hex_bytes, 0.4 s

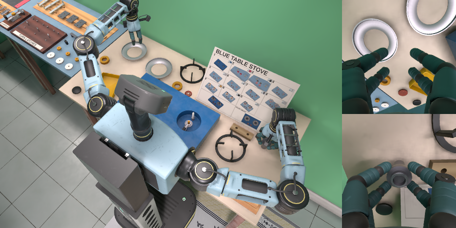R 398 1070 508, 0 100 0, -81 0 59, 24, tips 19 -19 132, 19 21 131, -19 21 132, -19 -21 131. L -217 955 1066, 0 100 -1, 28 0 -96, 33, tips 18 24 131, 19 -24 131, -19 -24 131, -19 24 131. Base. Camera 1120, -3 85 53, 100 3 0

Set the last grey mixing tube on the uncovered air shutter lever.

800800800800800800F008028337E78007B77E48007AC7DB80084B7E4800800800800800800B5D800800800800800800800800800800800800800800800
